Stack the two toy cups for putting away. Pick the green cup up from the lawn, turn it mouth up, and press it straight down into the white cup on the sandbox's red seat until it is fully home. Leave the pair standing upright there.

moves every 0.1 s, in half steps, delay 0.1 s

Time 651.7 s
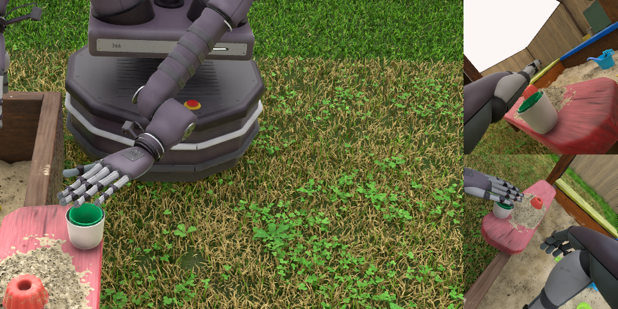C534 R398681547500600500515500401114t515476637i521609641m504609641r487610636l472611618e400568643 L455712512466582455546557568028t561382583i526344614m504332620r482339611l459364596e523618614

L553442576i500501500
L546456568m500496496
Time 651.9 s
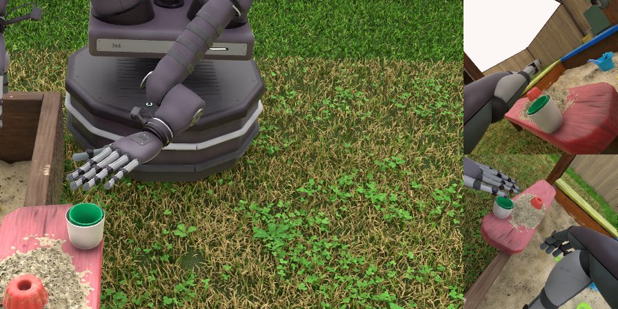C534 R398682547500600500515500401114t515476637i521609641m504609641r487610636l472611618e400568643 L459706518466582455546557568029t561382583i526343614m504332621r482339611l459364596e528611616

L535470549i500501500
L521484530i501494492m500496495
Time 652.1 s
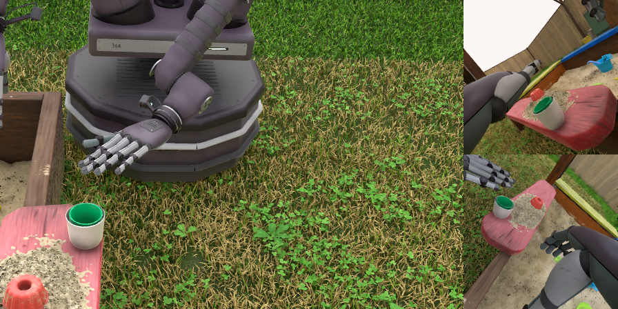C534 R398682547500600500515500401114t515476637i521609641m504609641r487610636l472611618e400568643 L462703522466582455546557568027t561382583i526347618m504331619r482339611l459364596e530608618

L510492514m500498497
Lm500500499
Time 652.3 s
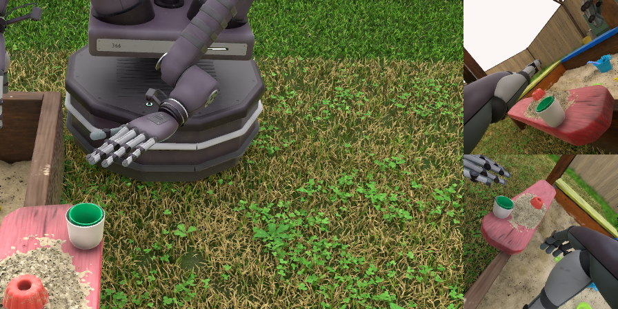C534 R398682547500600500515500401114t515476637i521609641m504609641r487610636l472611618e400568643 L464702525466582455546556569028t561382583i526347618m504329616r482339611l459364596e532605619

Lm500501501
Lm500501501
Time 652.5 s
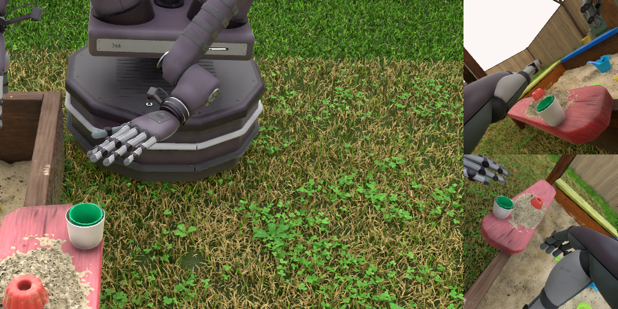C534 R398682546500600500515500401114t515476637i521609641m504609641r487610636l472611618e400568643 L464702525466583455546556569030t561382583i526344615m504328615r482339611l459364596e532604619

hold
hold
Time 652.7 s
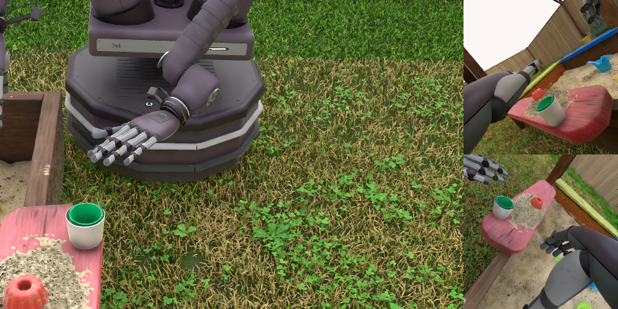C534 R398682546500600500515500401114t515476637i521609641m504609641r487610636l472611618e400568643 L464702525466583455546556569030t561382583i526344615m504329616r482339611l459364596e532604619

hold
hold
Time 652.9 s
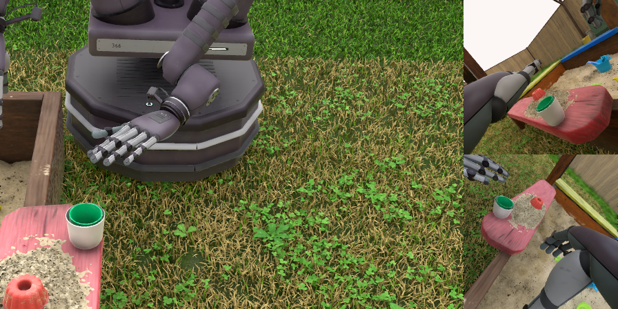C534 R398682546500600500515500401114t515476637i521609641m504609641r487610636l472611618e400568643 L464702525466583455546556569030t561382583i526344615m504329616r482339611l459364596e532604619

L499498502
hold
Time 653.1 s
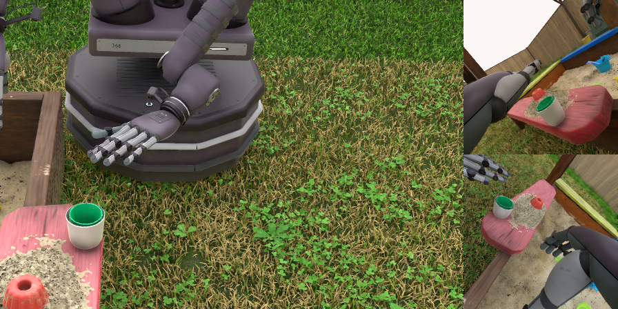C534 R398682546500600500515500401114t515476637i521609641m504609641r487610636l472611618e400568643 L464702525466583455546556569030t561382583i526344615m504329616r482339611l459364596e532604619

hold
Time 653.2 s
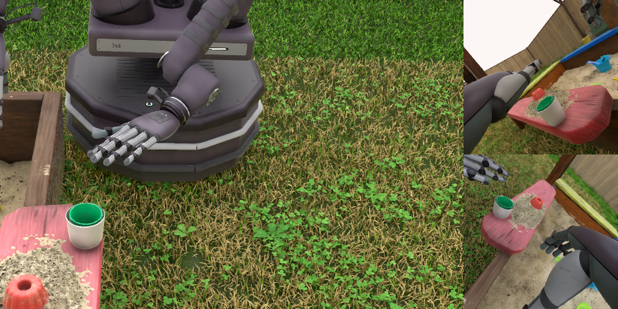C534 R398682546500600500515500401114t515476637i521609641m504609641r487610636l472611618e400568643 L464702525466583455546556569030t561382583i526344615m504329616r482339611l459364596e532604619

L500498500
L500498500
done
